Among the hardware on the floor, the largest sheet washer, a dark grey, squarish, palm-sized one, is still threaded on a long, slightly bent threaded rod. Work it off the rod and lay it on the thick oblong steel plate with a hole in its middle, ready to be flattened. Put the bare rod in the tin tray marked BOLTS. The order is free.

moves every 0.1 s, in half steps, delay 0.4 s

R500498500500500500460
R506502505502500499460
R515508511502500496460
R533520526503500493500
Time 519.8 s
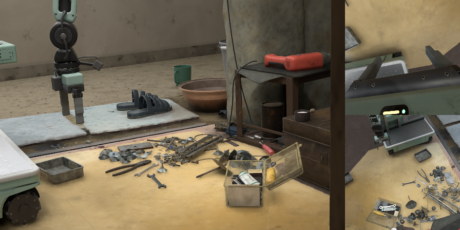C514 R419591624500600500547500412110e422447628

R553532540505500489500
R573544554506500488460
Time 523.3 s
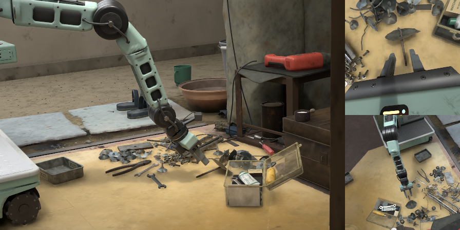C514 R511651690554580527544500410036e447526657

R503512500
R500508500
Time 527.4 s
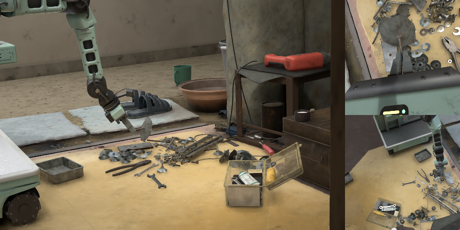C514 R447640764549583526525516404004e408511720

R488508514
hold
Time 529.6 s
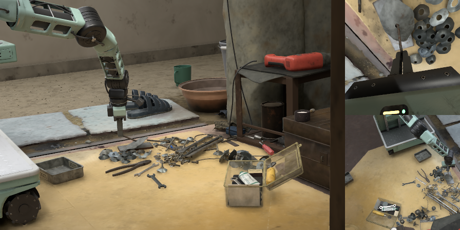C514 R434647775492599514512515402004e423534704

R494478499
R494478499499500506500
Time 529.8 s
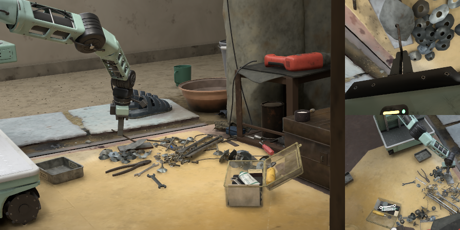C514 R434646775482598512511514402004e422539702

R496478501
R494480499
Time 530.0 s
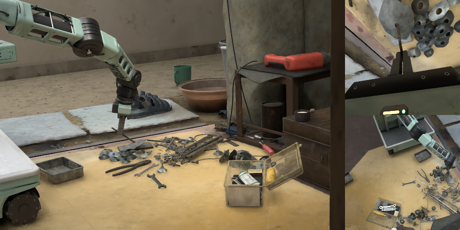C514 R433645775475596510510513401004e421542702

R496486498
hold
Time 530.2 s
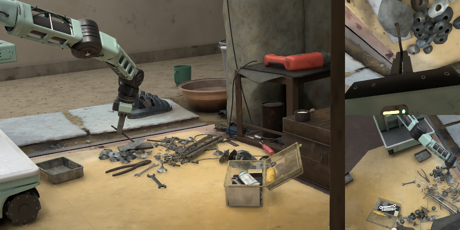C514 R433643775471595510510513401004e420543703

hold
hold
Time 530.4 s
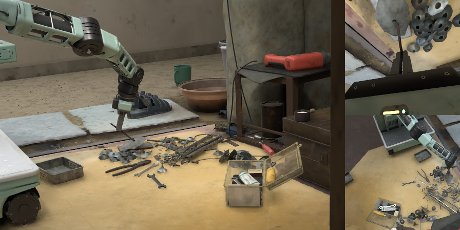C514 R432641775470595510510513401004e421542702

hold
hold
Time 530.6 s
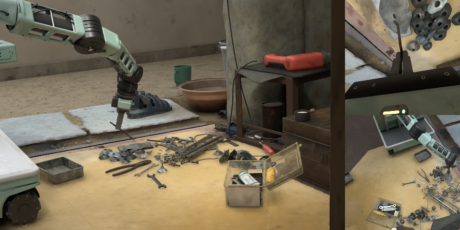C514 R432640775470595510510513401004e422540701

R500500500
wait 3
R495492496498502497500
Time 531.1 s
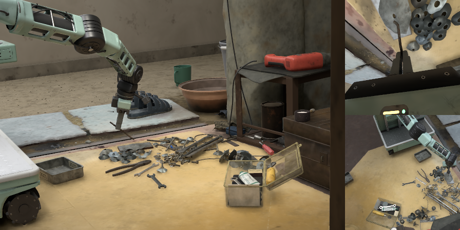C514 R432640775470595510510513401004e422540701

R488484487498506494500
R474478470496512488500
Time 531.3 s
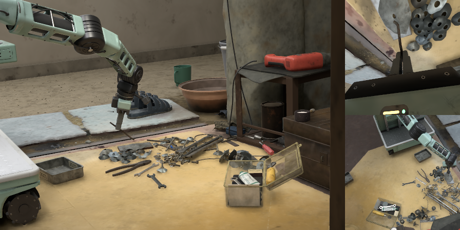C514 R432640775470595510510513401004e422540701

R458476451493516483500e540402481
R440490433489522478500e518386504
R432504418489526474500
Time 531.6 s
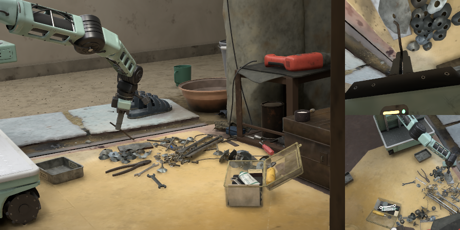C514 R432640775471595509509513401004e423539701

R424516411487528472500
R424516411487530472500
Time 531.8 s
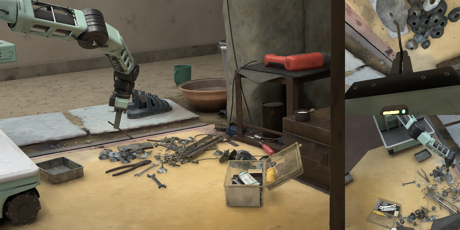C514 R430638772475596509506511401004e427533699

R427516415486528473500
R431514417487528475500e341444618
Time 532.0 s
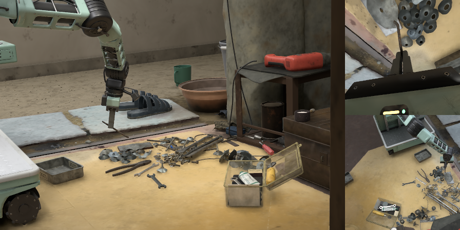C514 R424637767482598508500508400004e429522699

R435512423487526475500e315466612
R438510427489526474500e296488599
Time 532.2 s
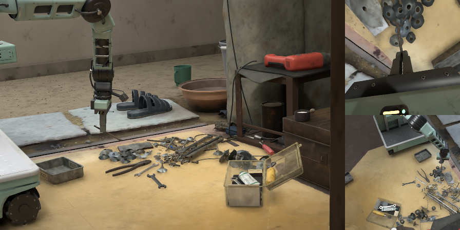C514 R417638758492600505492505400004e426512704

R442510429489526474500e295512575
R438512424490526475500e289532555
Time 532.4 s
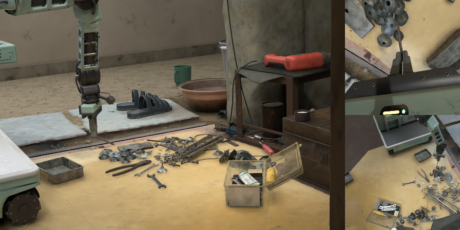C514 R410640750501600502483502402004e415504714

R437512422489526474500e320538530
R437514422489526474500e388536511
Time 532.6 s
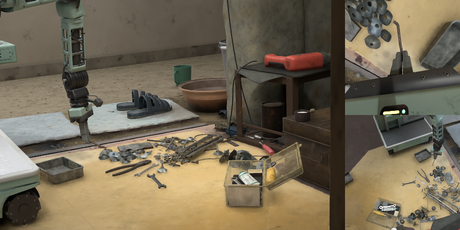C514 R404641742509600497474500403004e398500725

R439518425491524474500e441532503
R453536445493518480500e470544502
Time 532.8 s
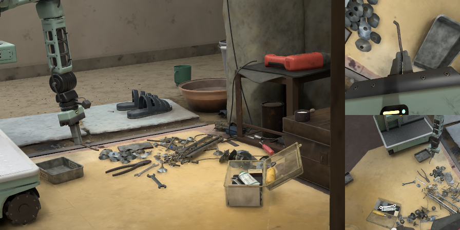C514 R398642735517598492466498406004e378500733

R468550466495512489500
R487558485497506495500
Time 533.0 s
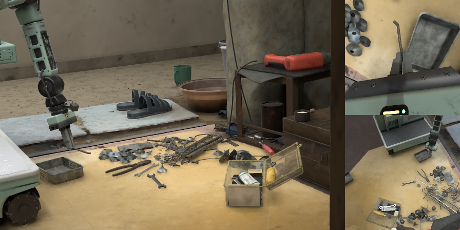C514 R392644728524596487459498409004e359504737

R497554495e496556498
R500540500e493542497
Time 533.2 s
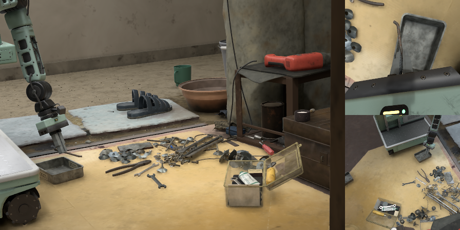C514 R386645721531593481451499413004e352507737

R501528502
R498514501
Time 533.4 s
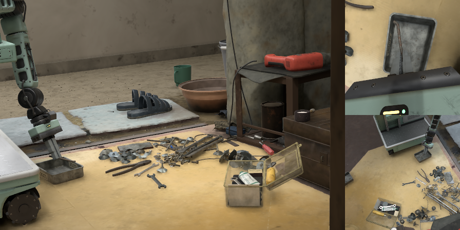C514 R383650717535591478447500415004e350512737

R498510501
hold
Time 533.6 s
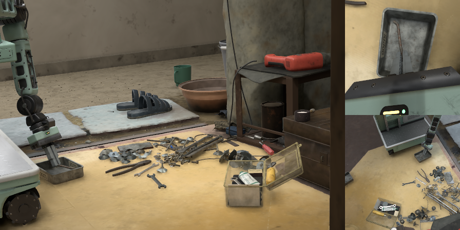C514 R382656716535591477446500416004e351518737

hold
hold
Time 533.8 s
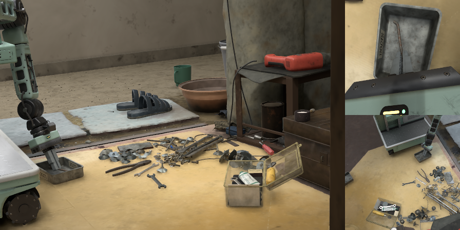C514 R382659716535591477447500416004e351521737

R500498500500500500513
hold
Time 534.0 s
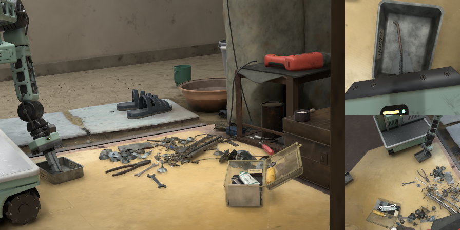C514 R382660716535591478447500415004e351522737

hold
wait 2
R500500500
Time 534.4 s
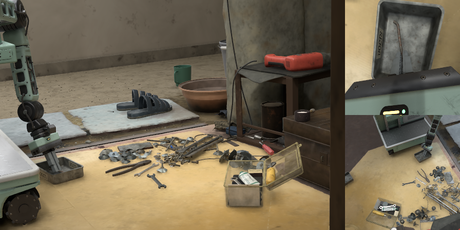C514 R382660716535591478447500415004e351522737

hold
hold
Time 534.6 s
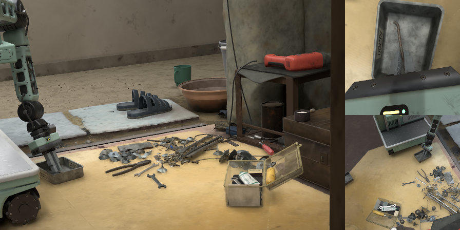C514 R382660716535591478447500415017e351522737

R500494500
R502484499
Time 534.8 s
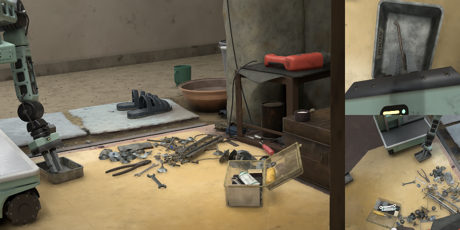C514 R382660716535591478447500415017e351522737

R503466500
R504444502
R509426506500500500540
R518414512500500500540
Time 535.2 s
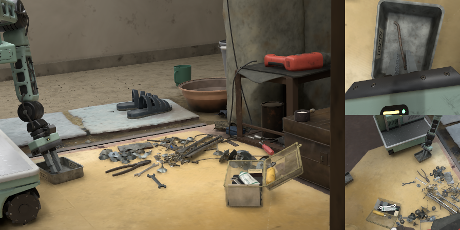C514 R382660716535591477447500415017e351522737

R529412516500500500540
R536418519500500500534e555416490
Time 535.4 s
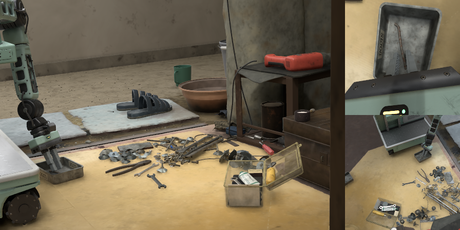C514 R382657716535591477447500415017e351520737

R536432516e548430488
R528450512
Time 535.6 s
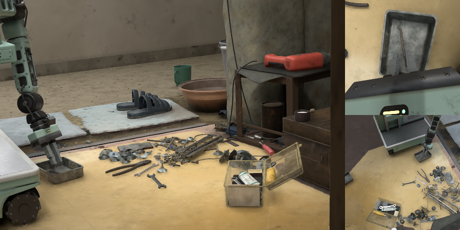C514 R383651717535591478447500415017e351513737

R516470508
hold
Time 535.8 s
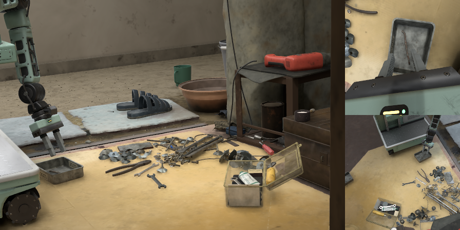C514 R385642718535591478447500415057e355504737

hold
hold
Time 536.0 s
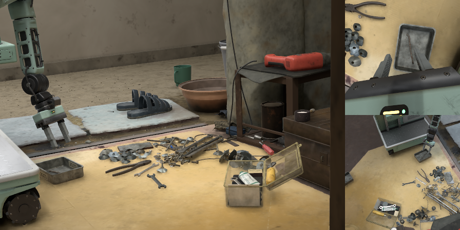C514 R389635720535591478447500415060e360497736

hold
hold
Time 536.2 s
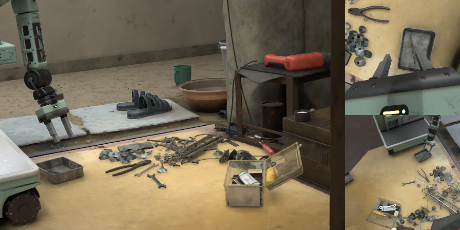C514 R391632721535591478447500415060e363493735

hold
hold
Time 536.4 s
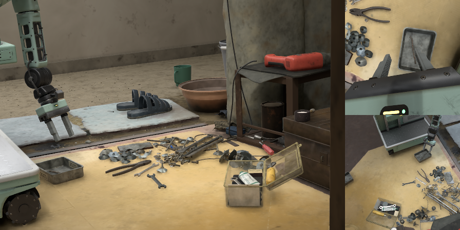C514 R391631721535591478447500415060e363493735

hold
hold
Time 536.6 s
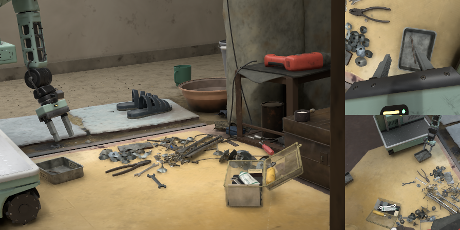C514 R391631721535591478447500415060e363493735

hold
hold
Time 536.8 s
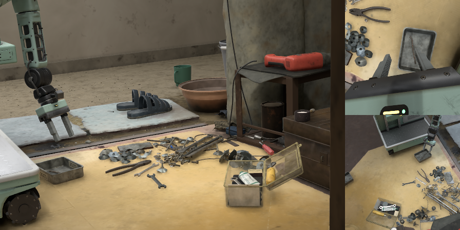C514 R391632721535591478447500415060e363493735

hold
hold
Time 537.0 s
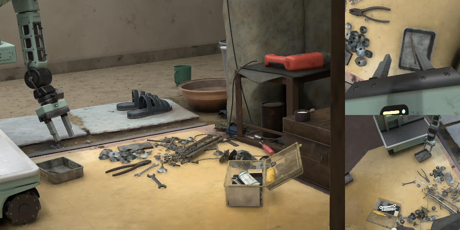C514 R391632721535591478447500415060e363493735

done
